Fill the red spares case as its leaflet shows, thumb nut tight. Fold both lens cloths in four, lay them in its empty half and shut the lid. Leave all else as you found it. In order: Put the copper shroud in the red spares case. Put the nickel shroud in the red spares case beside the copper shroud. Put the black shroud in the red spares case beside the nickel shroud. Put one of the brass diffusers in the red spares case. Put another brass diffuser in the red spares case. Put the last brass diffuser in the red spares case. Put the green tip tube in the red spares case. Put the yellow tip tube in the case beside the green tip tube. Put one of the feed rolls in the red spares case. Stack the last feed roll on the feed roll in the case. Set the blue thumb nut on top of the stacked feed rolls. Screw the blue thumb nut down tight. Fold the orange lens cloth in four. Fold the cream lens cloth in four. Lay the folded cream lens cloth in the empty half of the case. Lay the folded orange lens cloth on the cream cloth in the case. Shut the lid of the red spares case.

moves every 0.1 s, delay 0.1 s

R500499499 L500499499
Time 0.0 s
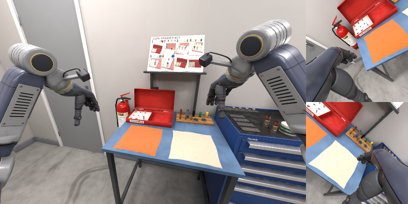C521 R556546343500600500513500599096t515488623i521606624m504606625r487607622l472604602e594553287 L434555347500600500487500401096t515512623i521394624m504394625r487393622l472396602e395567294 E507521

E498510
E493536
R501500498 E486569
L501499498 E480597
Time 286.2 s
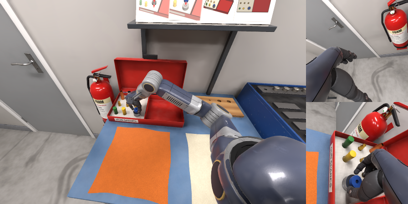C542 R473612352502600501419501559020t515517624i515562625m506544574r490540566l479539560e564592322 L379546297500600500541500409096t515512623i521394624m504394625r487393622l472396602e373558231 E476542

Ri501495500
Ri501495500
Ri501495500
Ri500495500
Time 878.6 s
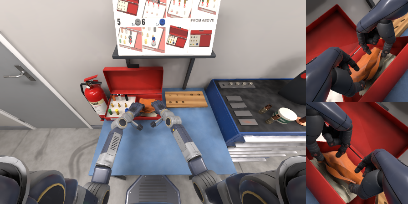C552 R499668361477586545460450577015t515526624i515568626m507543573r490541565l478539558e551634247 L479668357522587545461550423014t515474624i515432626m507456574r490460566l479461559e445634238 E500552

R503495498 L497495497
R504494498t500497500i500503500 L497494497t500503500i500497500
R504491497 L497491497t500504500
R504488496 L496489496
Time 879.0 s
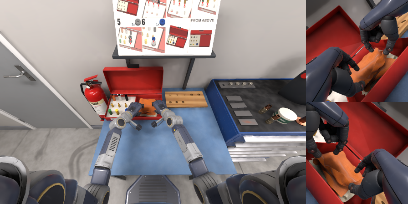C552 R501666361477586545460450577016t515525624i515568626m507543574r490540566l479539560e551634246 L478666356522587545461550423015t515474624i515432626m507456574r490460566l479461559e445634237 E500552

R503486496 L496487496
R503486496 L497486496
R503486496 L497486497
R503486496t500498500i500503500 L497486496t500502500i500497500
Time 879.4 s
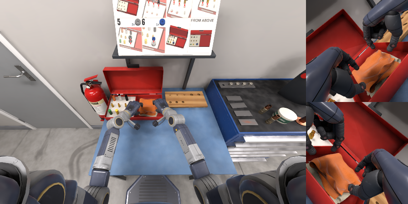C552 R502661359477586545460450577019t515523624i515571626m507543574r490540566l479539560e551634244 L476661355522587545461550423020t514478624i515429626m507456574r490460566l479461559e445634236 E500552

R503483495 L498482495
R502479494 L499479494
R502477494 L498477494t501501500
R502479494 L498479494
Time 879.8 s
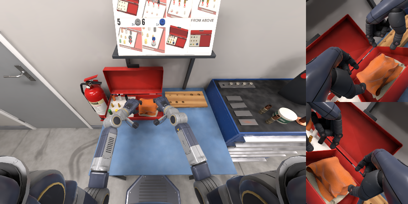C552 R503654358477586545460450577022t514521624i515573626m507543574r490540566l479539560e551634243 L475653353522587545461550423023t514479624i515427626m507456574r490460566l479461559e446634235 E500552

R501487496 L499487496
hold
hold
hold
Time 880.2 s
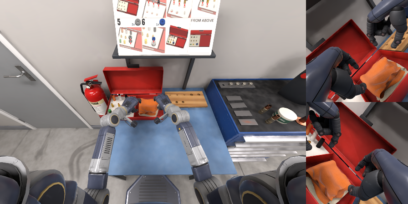C552 R504648356477586545460450577023t514521624i515574626m507543574r490540566l479539560e551634242 L475648352522587545461550423023t515480624i515426626m507456574r490460566l479461559e446634235 E500552

R500499499 L500499499
hold
Rt505501500i500503500m500500501
Rt530516498i500521498m499500514r500499505l500500501
Rt549537485i504546490m497529546r498509535l499500514
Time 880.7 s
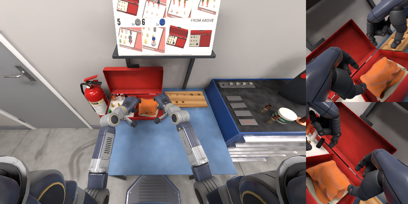C552 R504648356477586545460450577022t524524625i515580626m506543578r490540567l479539560e551634242 L475647352522587545461550423023t515480624i515426626m507456574r490460566l479461559e446634235 E500552

Rt547555468i509559476m497582544r494551554l492520539
Rt519562456i509545475m499602514r493595531l483562537
Rt490552461i508523483m501576485r494588500l479577512
Rt489528478i504508492m501531482r499550482l487559489
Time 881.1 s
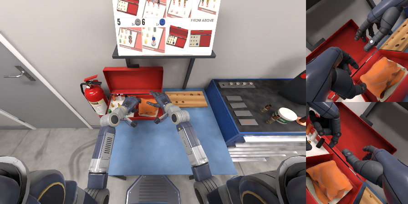C552 R504648356477587545460450577036t571584588i523638603m504632619r483610620l467578605e551634242 L475648352522587545461550423023t515480624i515426626m507456574r490460566l479461559e446634235 E500552

Rt495508494i501499501m500506495l496524487
Rt500492507i494478518m499478513r501494504l500504497
Rt494478514i491445529m499431515r502454516l503479512
Rt482465513i492420522m501404481r505413495l511443510
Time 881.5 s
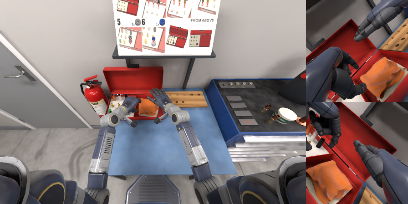C552 R504648356477586545460450577019t560598580i522629611m504634617r483632609l459617591e551634242 L475648352522587545461550423023t515480624i515426626m507456574r490460566l479461559e446634235 E500552

Rt469458501i498429507m503425454r506417458l517426479
Rt469463493i501459497m502466455r505452451l514446461
Rt481477494i501486497r502488470l509480462
Rt490489495i500496499m500499493l503498483
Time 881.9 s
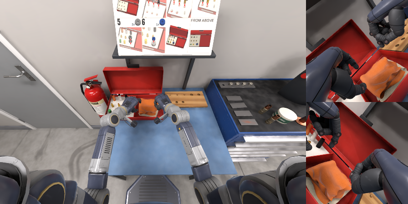C552 R504648356477586545460450577000t529551585i517551625m506544578r490540574l476539571e551634242 L475648352522587545461550423023t515480624i515426626m507456574r490460566l479461559e446634235 E500552

Rt496498497i500498499r500500494l501500494
R497494501501499501500t497498498i500498499 L498496501t500506500i500494500
R491483504503498502500i500499500 L495489504501500499500
R486476506504498502500l500500499 L492483506502500499500
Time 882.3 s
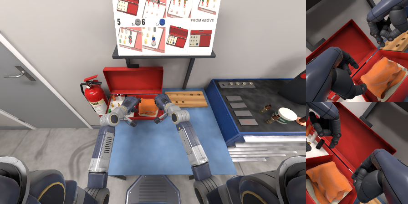C552 R503646357476586545460449576000t521545581i517548624m506543574r490540566l478539560e551634243 L474646352523587545461550423027t515482624i515423626m507456574r490460566l479461559e445634235 E500552

R485474506505498503500 L490482507502500499500
R485474506505498503500 L490482507502500499500
R486474506505498503500 L491482506503500499500
R486475506505498503500 L492482506503500499500
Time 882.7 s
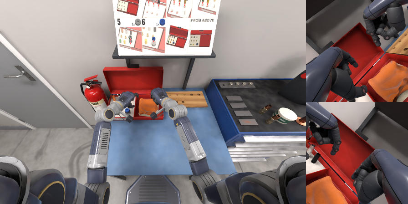C552 R496635360471581550460442571000t521544581i517548625m506543574r490540566l477539560e550634248 L470639355524585547462553424032t515485624i515421626m507456574r490460566l479461559e445634239 E500552

R486474506506497503500 L491483506502500499500
R486474506505497503500 L491483507502500499500
R486474507505498503500e490497513 L491482507502500499500
R486475507505498503500e485497511 L491482506502500499500
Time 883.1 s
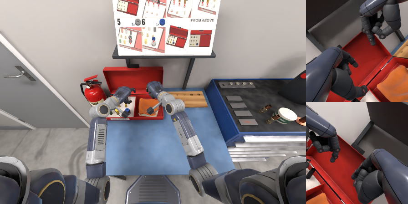C552 R490624364466576555460435565000t521544581i517548625m506543574r490540566l477539560e548633254 L466631359525583550463556426032t515485624i515421626m507456574r490460566l479461559e445634244 E500552

R486475506505498503500e484497510 L491483506502500499500
R488478511505498503500e485495513 L492483507503500499500
R490483520505497503500e487492520 L494485507503499498500
R492487527504497503500 L494486507503499498500
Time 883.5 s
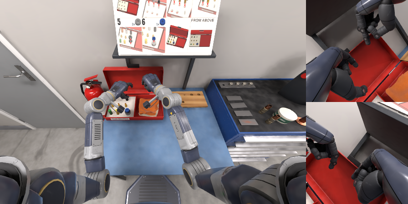C552 R484614369460570559461429558000t521544581i517548625m506543574r490540566l477538560e542631259 L463624362527580553464560428032t515485624i515421626m507456574r490460566l479461559e444634249 E500552

R494489530504497503500 L494486507503499499500
R493489529504497503500 L494486507503499499500
R493489528504498503500 L494486507503498498500
R493488528504498503500 L494486507503498498500
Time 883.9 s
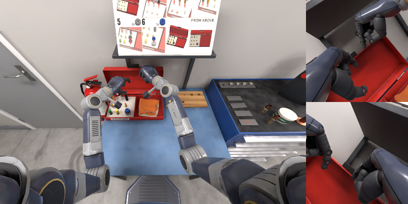C552 R480609382455565561461424552000t521544581i517548625m506543574r490540566l477539560e539626270 L460618366528577557467563430032t515485624i515421626m507456574r490460566l479461559e443633252 E500552

R492488528504497503500 L495485507504499499500
R494492529503498502500 L497487508503499499500
R494498530502499501500e504479529 L500491512503500499500
R494502531 L503494514502500499500
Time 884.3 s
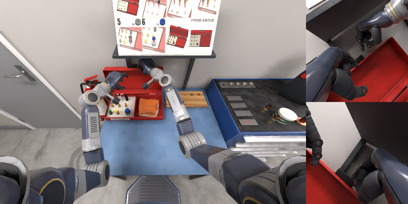C552 R476605395450561562462421548000t521544581i517548625m506543574r490540566l477538560e539619282 L458612370528574561469567432032t515485624i515421626m507456574r490460566l479461559e442632256 E500552

R496504532 L505493515502500499500
R495503531 L505493514502500499500
R495503530 L504493514503500499500
R495502522 L503494512
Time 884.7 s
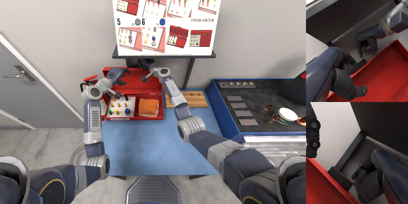C552 R474607412450560562462420547000t521544581i517548625m506543574r490540566l477539560e535604296 L459609378530571564470570435032t515485624i515421626m507456574r490460566l479461559e441630263 E500552

R496502511500500499500 L503497509
R498502503499500499500 L503497506
R501502501 L503497505
R502502502499500499500 L502497506
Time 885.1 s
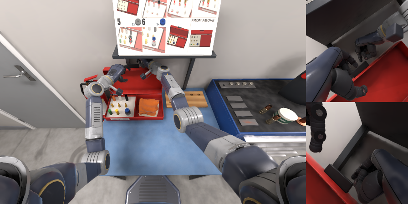C552 R473609416451561562462421548000t521544581i517548625m506543574r490540566l477539560e532598299 L460608382530571564470570435032t515485624i515421626m507456574r490460566l479461559e441628266 E500552

R501503502 L502498507
R501501502499500499500 L502498505
hold
hold
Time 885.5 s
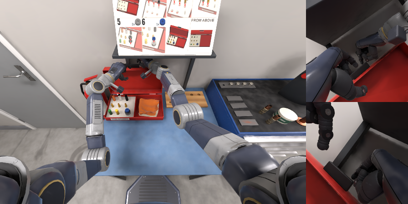C552 R472610417451563561460422549000t521544581i517548625m506543574r490540566l477539560e531595301 L461608384530571564470570435032t515485624i515421626m507456574r490460566l479461559e441628268 E500552

hold
hold
R501499497
R502499497
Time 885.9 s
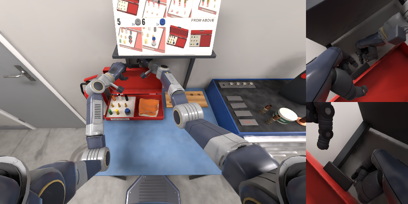C552 R472610417452563561460422549000t521544581i517548625m506543574r490540566l477539560e531595301 L461608384530571564470570435032t515485624i515421626m507456574r490460566l479461559e441628268 E500552

R502499496
hold
hold
R501498497
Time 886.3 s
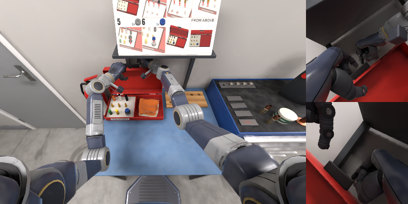C552 R473610417452563561460422549000t521544581i517548625m506543574r490540566l477539560e532595301 L461608384530571564470570435032t515485624i515421626m507456574r490460566l479461559e441628268 E500552

hold
R501500497
R501502496
R501503495499500500500
R501503495
R502504496
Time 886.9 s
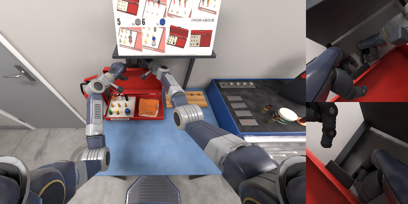C552 R472612416452563560460423549000t521544581i517548625m506543574r490540566l477539560e532596300 L461608384530571564470570435032t515485624i515421626m507456574r490460566l479461559e441628268 E500552

R501504496
R501504495499500499500
R502502494
R502500493
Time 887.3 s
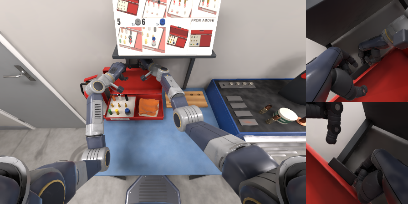C552 R473614415452564560460423550000t521544581i517549625m506543574r490540566l477539560e532598299 L461608384530571564470570435032t515485624i515421626m507456574r490460566l479461559e441628268 E500552

R501499492
R500497491i500497499
R501497491
R501498491500500499500i500496499
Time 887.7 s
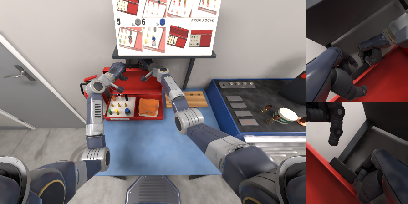C552 R473613413452565560460424551000t521544581i517551626m506543574r490540566l477539560e534602297 L461608384530571564470570435032t515485624i515421626m507456574r490460566l479461559e441628268 E500552

R501498491
R500497491
R501498491499500500500i501494498
R501499492i501494498
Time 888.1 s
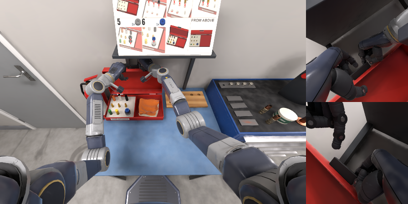C552 R473613411453565560459424551000t521544581i517551625m506543574r490540566l477539560e536605296 L461608384530571564470570435032t515485624i515421626m507456574r490460566l479461559e441628268 E500552

R501499492i501493498
R501500491
R501500491
R501499492499500499500
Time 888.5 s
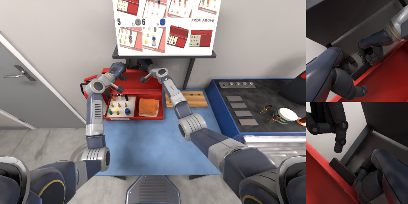C552 R473612408453566559459424551000t521544581i517548625m506543574r490540566l477539560e538607294 L461608384530571564470570435032t515485624i515421626m507456574r490460566l479461559e441628268 E500552

R501499492
R501499492
R501499492
R501499492
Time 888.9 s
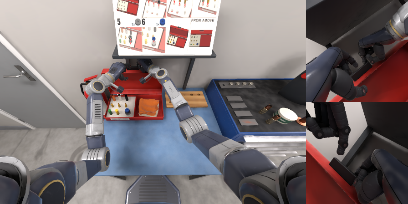C552 R473612406454566559459425552000t521544581i517548625m506543574r490540566l477539560e540609293 L461608384530571564470570435032t515485624i515421626m507456574r490460566l479461559e441628268 E500552

R501499492
R501499492
R501498492499500499500
R501499492
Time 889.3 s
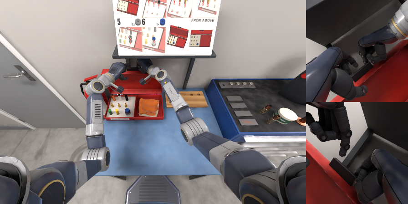C552 R473611403454566559459425552000t521544581i517547624m506543574r490540566l477539560e540611292 L461608384530571564470570435032t515485624i515421626m507456574r490460566l479461559e441628268 E500552

R501499492
R501498492
R501498492
R501498492
